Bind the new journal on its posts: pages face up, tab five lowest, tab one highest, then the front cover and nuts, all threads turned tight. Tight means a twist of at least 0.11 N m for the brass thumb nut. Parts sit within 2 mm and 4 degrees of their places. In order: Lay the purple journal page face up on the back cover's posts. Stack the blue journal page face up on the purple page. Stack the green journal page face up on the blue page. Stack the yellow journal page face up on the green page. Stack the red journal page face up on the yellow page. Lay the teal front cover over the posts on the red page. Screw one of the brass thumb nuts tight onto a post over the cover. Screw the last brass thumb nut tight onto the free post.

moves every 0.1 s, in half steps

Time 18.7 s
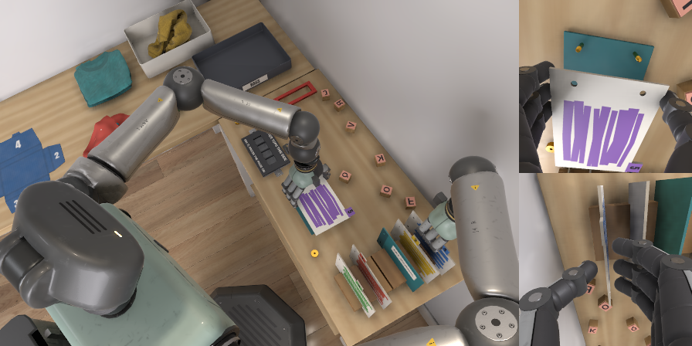C562 R575736318496600498411496455015t500483644i523516646m500516646r477516646e554635254 L500756365500600500586500552105t500564645i523443647m500441646r477439647e434663389

L496510501e505496496
L497506500e508494497
Le508492497
hold
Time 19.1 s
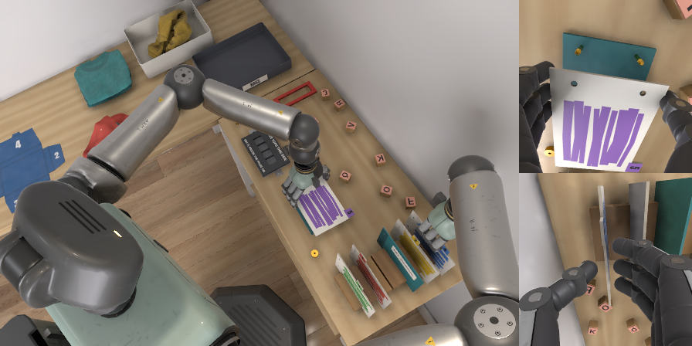C562 R575736318496600498411496455015t500483644i523516646m500516646r477516646e554635254 L500758365500600500586500552105t500564645i523443647m500441646r477439647e435661388

hold
hold
R496504501 L495500504497498500500t500485502r500506501
R496510501 L491502507e497490502
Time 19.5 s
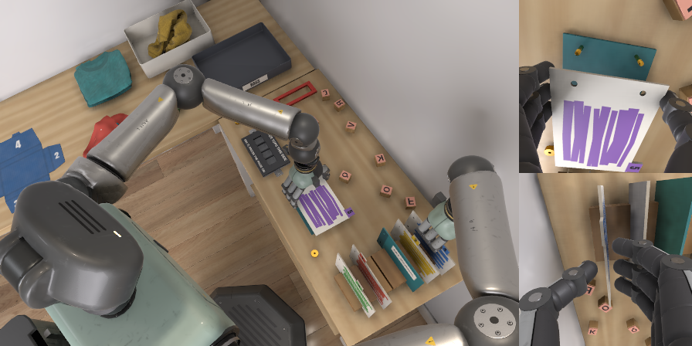C562 R574737318496600498411496455015t500483644i523516646m500516646r477516646e554635254 L500758366500600499585500552105t500564645i523443647m500441646r477439647e435661388

R496518501 L487506513498500497500e492490509
R497522500502500499500 L486508518e485496510
R496524498 L485510517498500497500e485500510
R496522498 L487508513496500498500
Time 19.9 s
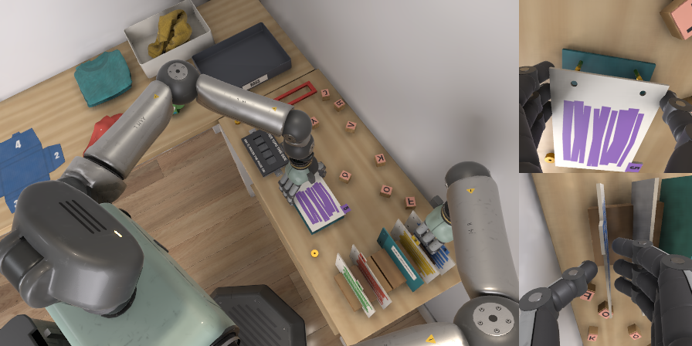C562 R574742319497600498411496455015t500483644i523516646m500516646r477516646e555638255 L497760369502600498585499552105t500564645i523443647m500441646r477439647e432659390

R496516498 L491510507
R497508500t500501500i500499500m500499500r500499500e502516506 L494512502499500498500
R497504500t500504500i500496500m500496500r500496500 L497512500
L497514500
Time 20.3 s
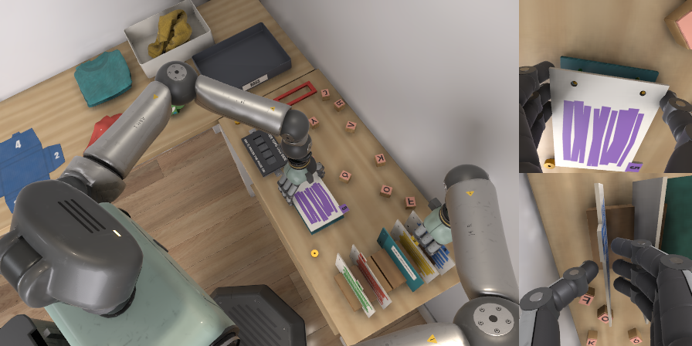C562 R574744318497600498411496455014t500484644i523515646m500515646r477515646e555640255 L497762370503600497585499552105t500564645i523443647m500441646r477439647e430661391

Rt500504500i500496500m500496500r500496500 L497516500
Rt500504500i500496500m500496500r500496500 L497516500
Rt500504500i500496500m500496500r500496500 L499514498
Rt500504500i500495500m500496500r500496500 L499510498
